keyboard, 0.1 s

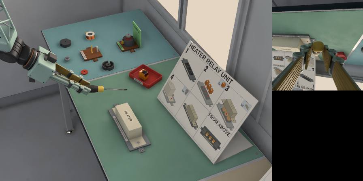R -222 1096 1253, 76 65 9, -15 4 99, 32. Base. Camera 1206, 0 67 75, 100 0 0

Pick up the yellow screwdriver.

> d8 r17 s4 e4 j4 x32
